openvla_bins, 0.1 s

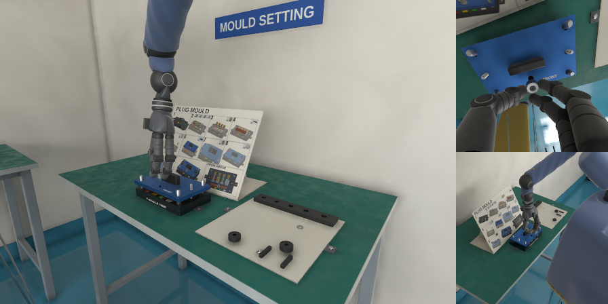R -208 57 779, -9 99 8, 52 12 -85, 9, tips 0 -20 175, 15 19 178, -15 5 175. Base. Camera 1136, -1 -97 -26

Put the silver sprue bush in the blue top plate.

128 129 128 127 127 127 0 128 128 128 128 128 128 128 128 128 128 128 128
